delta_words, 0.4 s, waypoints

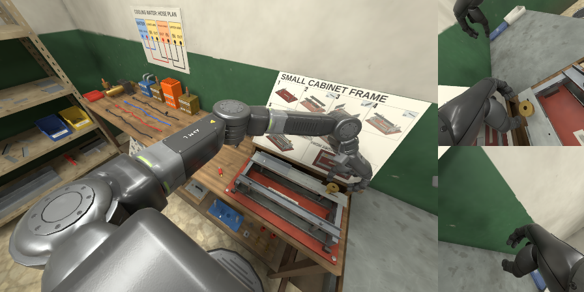R 619 342 104, 53 84 4, 77 -51 39, 33, tips 15 23 124, 24 70 125, 7 71 125, -10 40 66, -22 39 60. L 412 453 254, 0 100 1, -86 0 50, 44, tips 15 -17 124, 24 -76 125, 6 -77 125, -10 -40 66, -21 -40 59. Base. Head 34 46. Camera 579, -1 72 69, 100 1 0

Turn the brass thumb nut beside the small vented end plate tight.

R near 1 close 1t500500500i500500500m500499500r500501499l500500500 L left 30 down 2 near 13 ccw 5 open 1t500500500m500500500r500500500l500500500 B500500500
